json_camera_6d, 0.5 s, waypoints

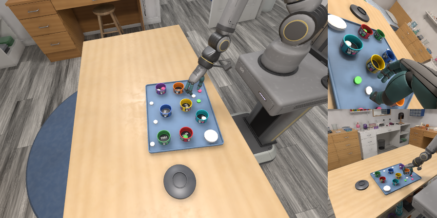R 136 -84 734, 6 58 81, -84 47 -28, 31, tips 13 17 104, 20 61 106, 5 61 105. Base. Camera 606, -6 -59 -81
{"arm": {"position": [0.136, -0.084, 0.734], "rotation": [0.538, 0.664, -0.519, -0.841, 0.466, -0.275], "gripper": 0.031, "thumb": [0.013, 0.017, 0.104], "index": [0.020, 0.061, 0.106], "middle": [0.005, 0.061, 0.105]}, "base": [0.000, 0.000, 0.000]}

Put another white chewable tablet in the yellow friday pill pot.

{"arm": {"position": [0.138, -0.070, 0.757], "rotation": [0.533, 0.668, -0.520, -0.843, 0.467, -0.265], "gripper": 0.020, "thumb": [0.013, 0.023, 0.104], "index": [0.020, 0.055, 0.106], "middle": [0.005, 0.056, 0.105]}, "base": [0.000, 0.000, 0.000]}
